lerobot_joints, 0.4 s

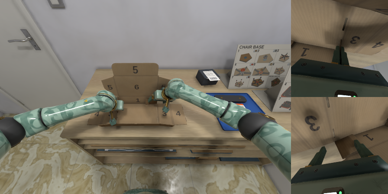R joints 64 25 -69 83 71 -71 69, 595 -72 50, 38 32 -87, -15 95 28, 90. L joints 64 38 -79 103 59 -87 94, 548 170 42, 49 1 -87, 0 100 1, 2. Torso joints 291. Base. Head 0 48. Camera 161 0 565, 67 0 -74, 0 -100 0
{"right_j1.pos": 63.5, "right_j2.pos": 25.4, "right_j3.pos": -69.4, "right_j4.pos": 83.5, "right_j5.pos": 70.9, "right_j6.pos": -71.3, "right_j7.pos": 68.8, "right_grip.pos": 82, "left_j1.pos": 63.9, "left_j2.pos": 38.0, "left_j3.pos": -78.8, "left_j4.pos": 102.7, "left_j5.pos": 59.0, "left_j6.pos": -87.5, "left_j7.pos": 93.8, "left_grip.pos": 2, "t1.pos": 291.2, "forward.pos": 0.0, "left.pos": 0.0, "turn_left.pos": 0.0, "pan.pos": 0.0, "tilt.pos": 47.9}

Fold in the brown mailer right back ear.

{"right_j1.pos": 66.5, "right_j2.pos": 30.0, "right_j3.pos": -68.7, "right_j4.pos": 96.5, "right_j5.pos": 74.8, "right_j6.pos": -81.0, "right_j7.pos": 79.6, "right_grip.pos": 82, "left_j1.pos": 63.6, "left_j2.pos": 37.4, "left_j3.pos": -79.3, "left_j4.pos": 101.0, "left_j5.pos": 59.1, "left_j6.pos": -86.5, "left_j7.pos": 92.3, "left_grip.pos": 0, "t1.pos": 290.6, "forward.pos": 0.0, "left.pos": -0.1, "turn_left.pos": 0.0, "pan.pos": 0.0, "tilt.pos": 47.9}
